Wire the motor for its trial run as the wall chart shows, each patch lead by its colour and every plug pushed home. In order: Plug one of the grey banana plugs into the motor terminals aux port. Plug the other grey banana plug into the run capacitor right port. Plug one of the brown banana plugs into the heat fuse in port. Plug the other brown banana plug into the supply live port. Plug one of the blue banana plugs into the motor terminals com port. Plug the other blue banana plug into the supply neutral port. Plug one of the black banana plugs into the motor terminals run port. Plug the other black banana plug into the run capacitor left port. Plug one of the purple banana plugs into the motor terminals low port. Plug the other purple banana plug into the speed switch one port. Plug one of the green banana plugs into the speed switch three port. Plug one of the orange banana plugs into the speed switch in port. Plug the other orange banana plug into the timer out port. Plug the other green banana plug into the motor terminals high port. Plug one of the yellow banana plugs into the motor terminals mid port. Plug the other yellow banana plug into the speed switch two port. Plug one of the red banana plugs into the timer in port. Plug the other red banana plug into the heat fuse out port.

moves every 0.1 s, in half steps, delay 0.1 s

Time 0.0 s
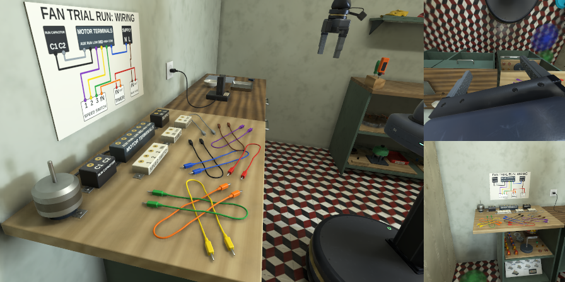C527 R620527502501600499509499400110e679437452

hold
B503500500
B513501500
B525502500
B537504500
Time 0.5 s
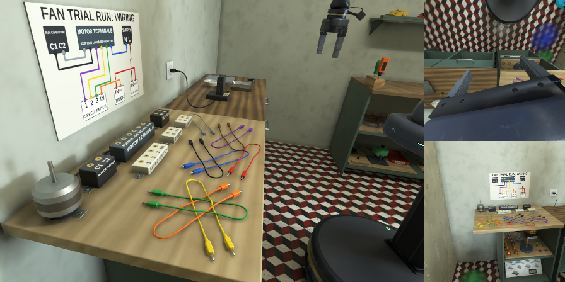C527 R617526502500600499509499400110e677437451

B547505500
R498500499 B556505500
B560505500
B562506500
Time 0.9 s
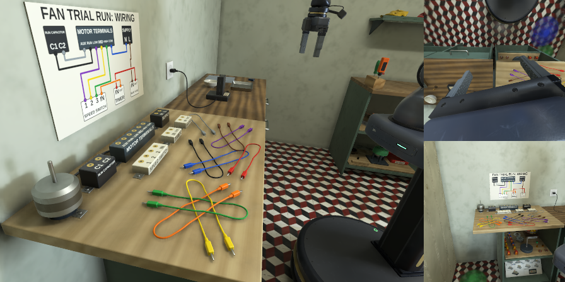C527 R595527497500600499509499400110e658437448

B563506500
B561506500
B556505500
B548504500
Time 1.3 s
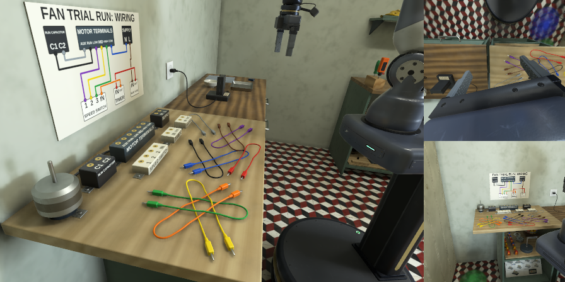C527 R568527492501600499509499400110e631437443

B539503500
B528503500
B515502500
hold
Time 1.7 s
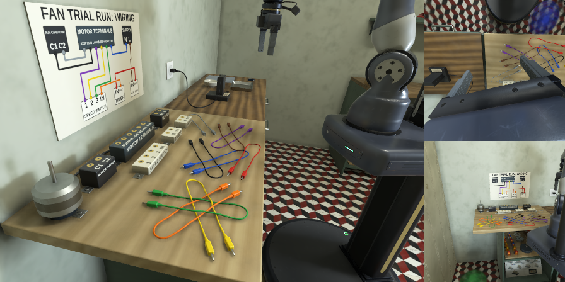C527 R553527490501600499509499400110e614437439

hold
hold
hold
R483516493495506496460
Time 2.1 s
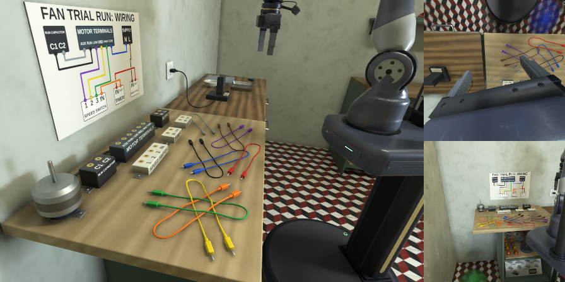C527 R553527490501600499509499400110e613437439

R465534484489514492460
R443554476481526486460
R433564474477540484460
R427570472477548481460
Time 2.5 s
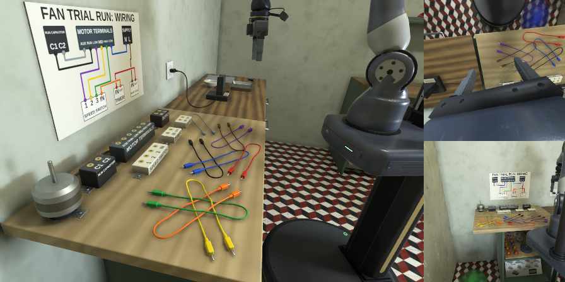C527 R544535486507599488494489401082e603441445

R426570469478548479460
R425572468479548478460
R425572468482550474460
R425572468484548474468
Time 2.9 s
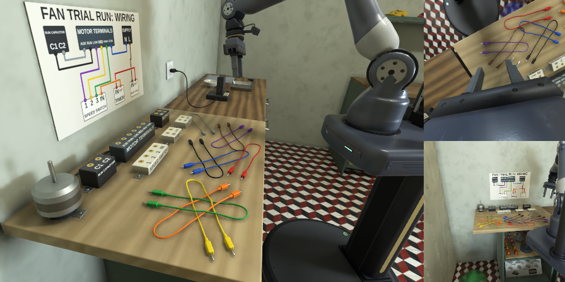C527 R528551480516593468456478413046e583454456

R423574467485548472500
R423574467487546473500
R423574467490544473500
R426576469492542474500
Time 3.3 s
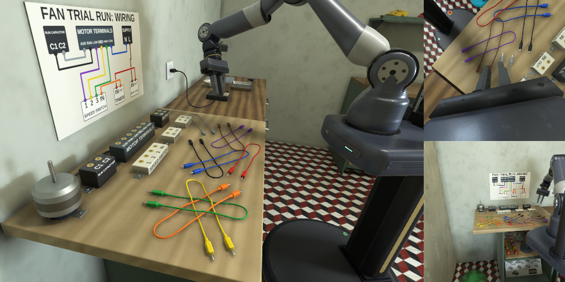C527 R510567473522585452425483436019e564475463

R433578469493542475500
R454568474494534478500
R479548485496522482500
R495528494497514490500
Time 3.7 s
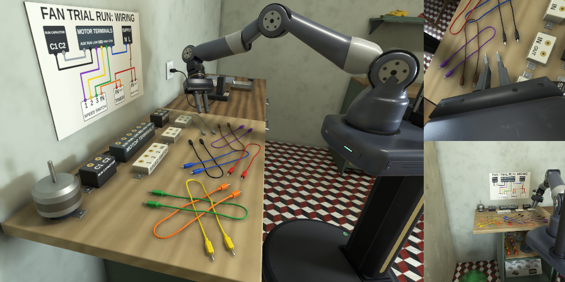C527 R498582467523578442409497459019e553499465

R500512497498508496500
R500502500
R501500498500500500500
hold
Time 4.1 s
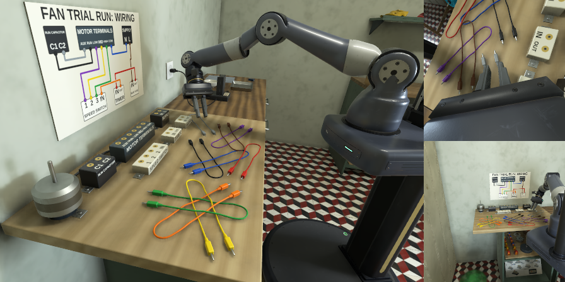C527 R497585467523577440407500464019e552505466

hold
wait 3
R504496501
hold
hold
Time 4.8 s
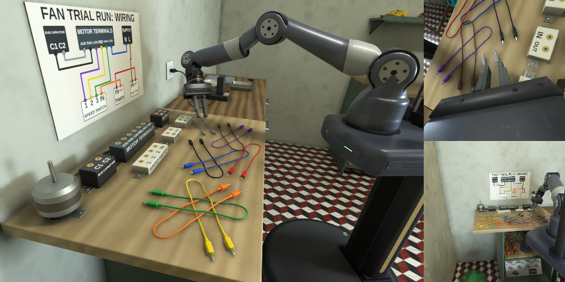C527 R498585467523577440407500463019e552505466

hold
R505510486
R510522473500502500500
R513536462
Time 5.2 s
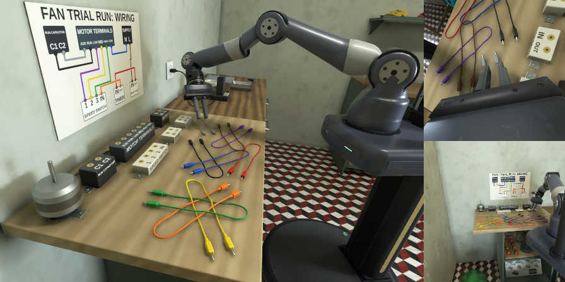C527 R498587465523576440407500464019e552504465

R511544461
R508542471
R507532487
R505520496
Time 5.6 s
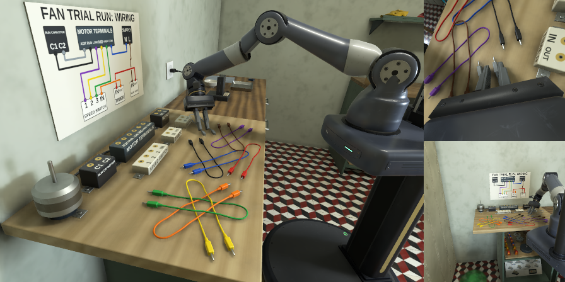C527 R500596458523576440407500464019e550504463

R503512500
hold
hold
R500500500500500500481
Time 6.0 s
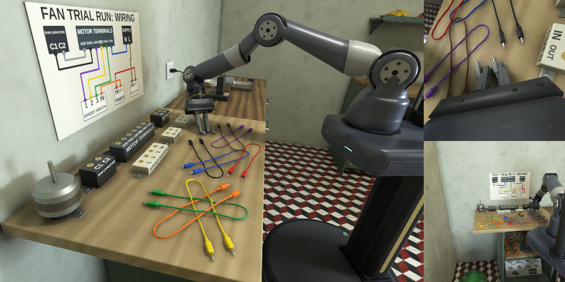C527 R500598458523576440407500464019e550506463

hold
hold
hold
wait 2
R499476494509500501500
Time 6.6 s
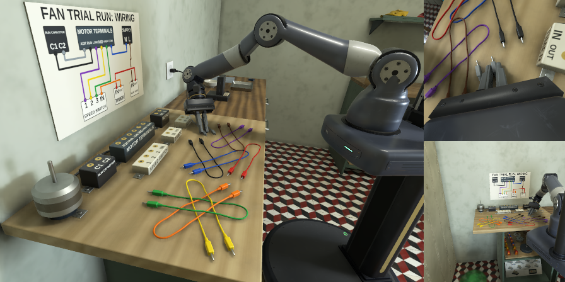C527 R500598458523576440407500464010e550506463

R494452488519496504500
R480440466536486509500
R468448445549478511500
R457460430554472514500
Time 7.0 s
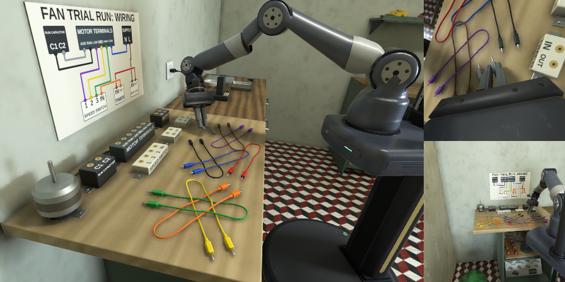C527 R498590455523585453408503460010e550495456

R451472420553470519500
R451478418550470524500
R448478415549468528500
R446478414545466533500
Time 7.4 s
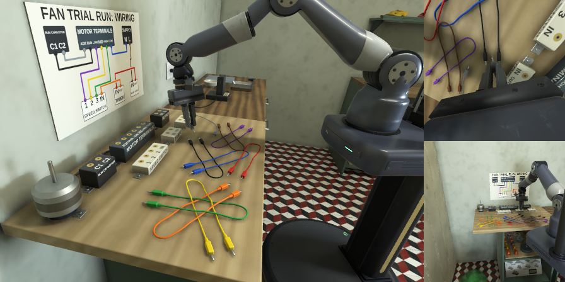C527 R487584439517598494418511444010e550483434

R446478411540464536500
R444476410535464537500
R438476408531462539500
R426478417526462543500
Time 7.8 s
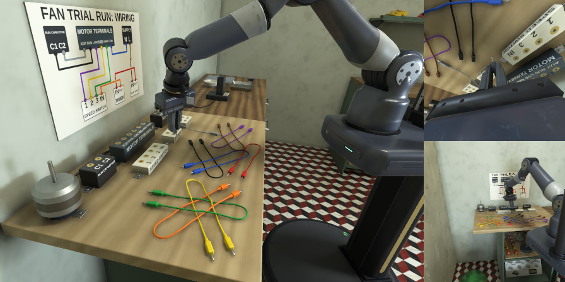C527 R475579419489596526432512428010e553479414

R412478431522464548500
R391484463515468551500
R379490497512472548500
R398498515507480537500
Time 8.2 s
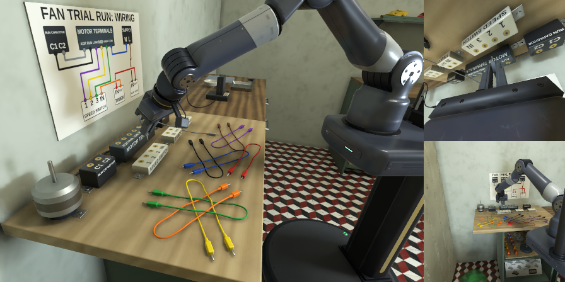C527 R455575405450580534450506414010e552482403

R428504517504488525500
R459508515502496514500
R486510512
R497506508
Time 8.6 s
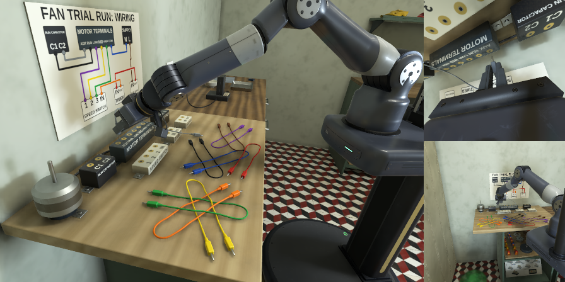C527 R438576407432567531459501409010e548492405

hold
hold
hold
hold
hold
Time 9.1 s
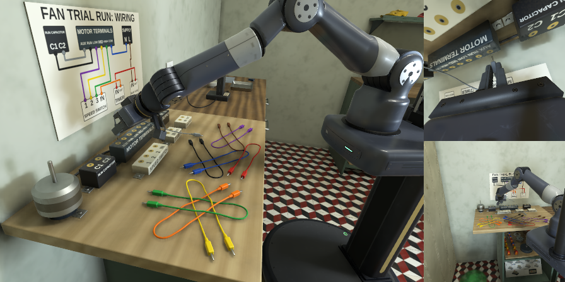C527 R437577408432566532458501409010e547493405

hold
R502498504
hold
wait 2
R501508506
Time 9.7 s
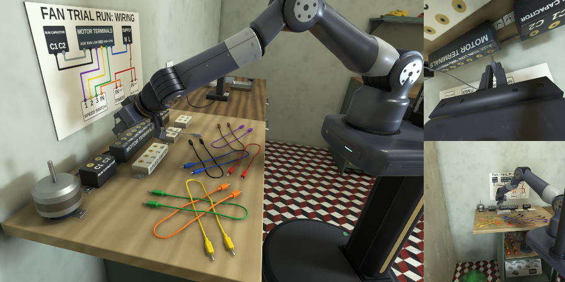C527 R437577408432566532458501409010e547493405

R500516507
R499516504
R502512501
R502512501
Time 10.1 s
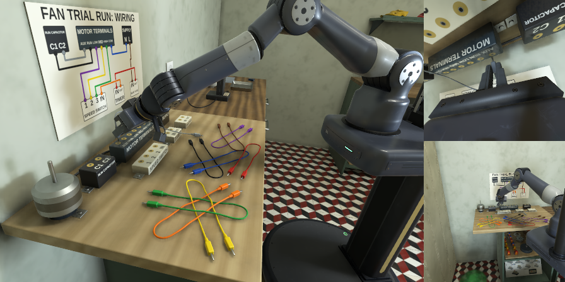C527 R437580409432566532458501409010e546495406

R502512501
R503512502
hold
hold
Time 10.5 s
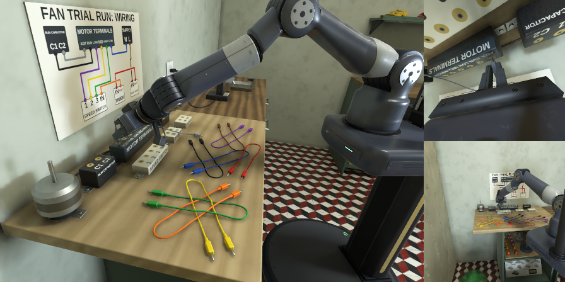C527 R437582409432566531458500409010e546496405

R503514502
R503520502
R504524505
R504528505
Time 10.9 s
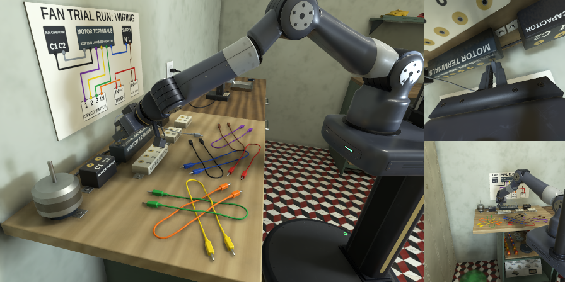C527 R437583409431566532458500409010e545497405

R504534505
R504538505
hold
hold
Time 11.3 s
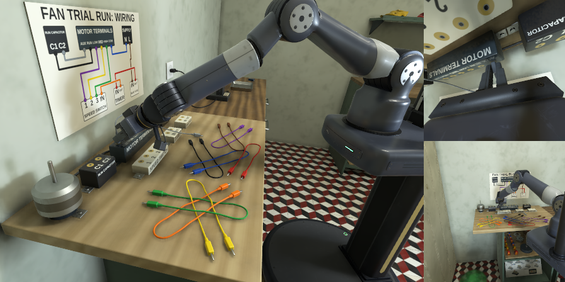C527 R437584409430564532458500409010e545498405

R504522505
R504512505
R504502505
R504494505
R504492505
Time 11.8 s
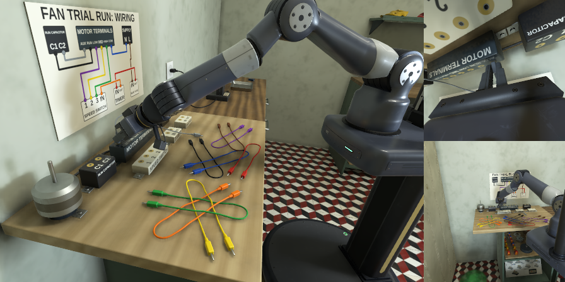C527 R437584409431565532458500409010e545498405

hold
hold
R503496502500500500500
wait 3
R502498501500500500500
hold
hold
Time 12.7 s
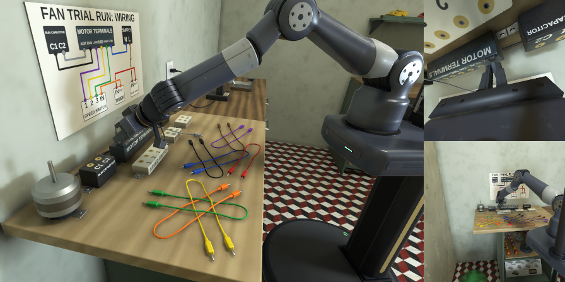C527 R437584409432566531459500409010e545497405

hold
R502498501500500500510
R502498501500500500509
hold
hold
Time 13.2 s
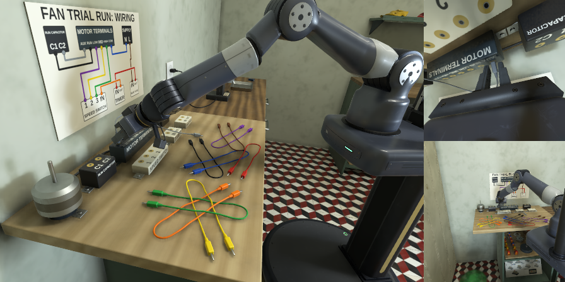C527 R437584409432566531459500409019e545498405

hold
hold
R520474497500500497500
R537448490502498494500
R552428483511494488500
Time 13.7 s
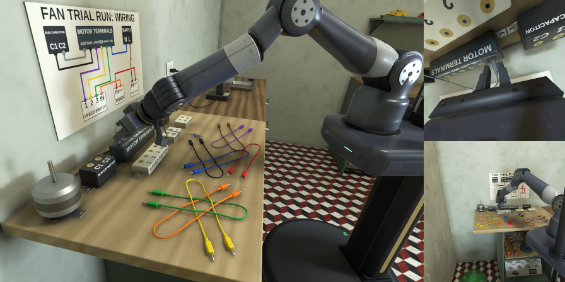C527 R439580408433567531459501409019e546495405

R563428484521490481500
R569438500529490469500
R570460523535490459500
R562490547532492452500
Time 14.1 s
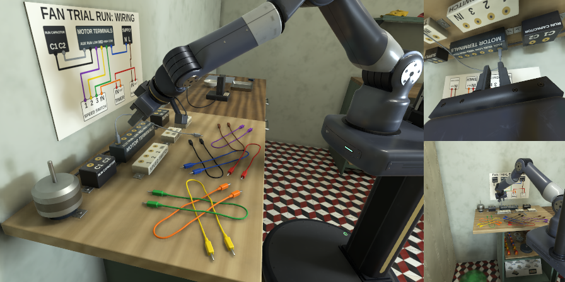C527 R453567406443573538468523408019e554480403

R557510561527492448500
R553520570523494445500
R550522571515494445500
R548524570507492443500
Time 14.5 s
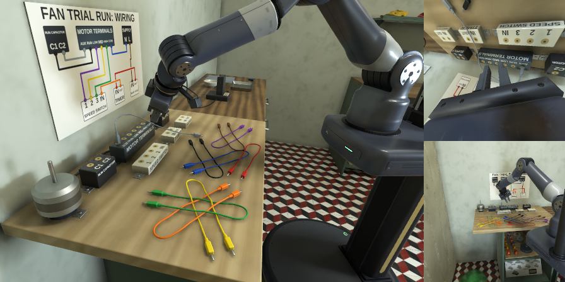C527 R465569419471582550488549413019e554479406

R548524570502490442500
R548524567497488443500
R546524566489488443500
R546524566483488446500
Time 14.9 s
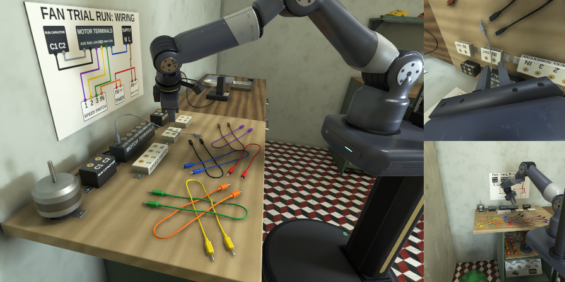C527 R475574433504588548516547413019e549485413

R546526563477488449500
R543532556471486452500
R538538547467486457500
R525536530473488468500
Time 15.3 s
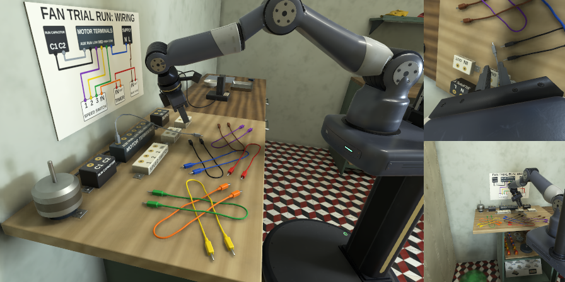C527 R484581445533589532538518409019e544496424

R515532516480490480500
R508520506488492489500
R505508504494496495500
R501502498
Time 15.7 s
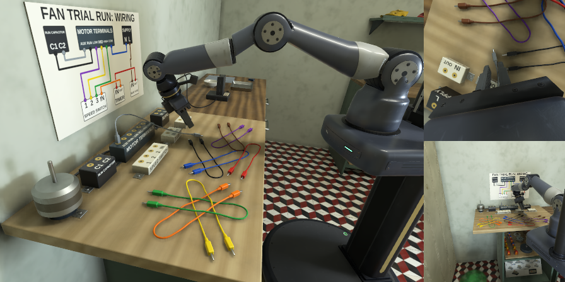C527 R487587448544587522545500411019e541507430

hold
R502500501500500500500
R502498501
hold
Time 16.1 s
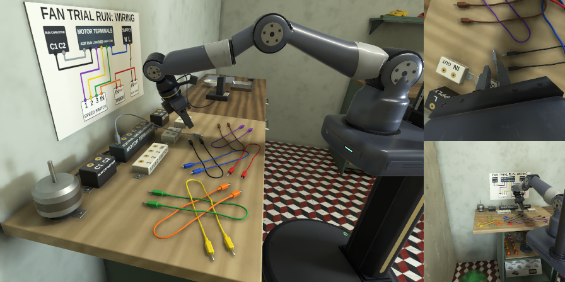C527 R487587448544587521545499411019e541508430

hold
hold
hold
R501500498
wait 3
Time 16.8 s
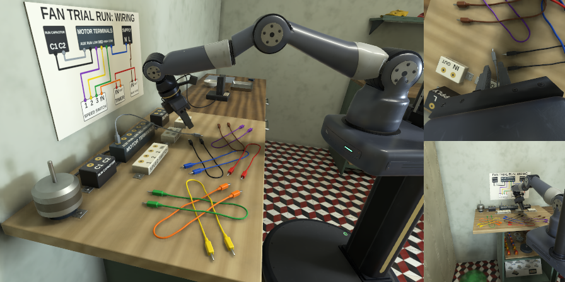C527 R487587448544587522545499411019e541508430

R514506505502502494500
R525516510505504489500
R531530515507504487500
R532534513506504485500
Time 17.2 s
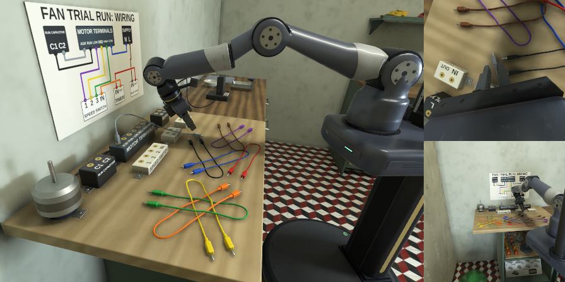C527 R490590449549584523544499410019e540510430

R523532509505504489500
R509526504502502497500
R503514502
R502506501
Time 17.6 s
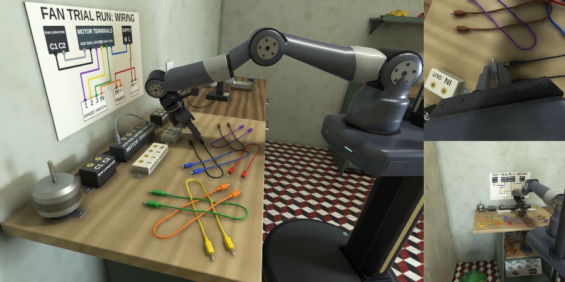C527 R494597451554581524542499409019e540516431

R503502500
R503500500
hold
R502498501500500500491
